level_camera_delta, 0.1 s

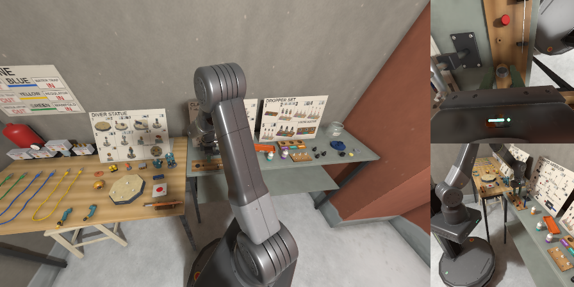R -38 641 575, 0 100 0, 11 0 -99, 35. Base. Head 36 42. Camera 681, 0 67 74, 100 0 0

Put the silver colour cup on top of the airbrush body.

R501500500500500500492 B500500500
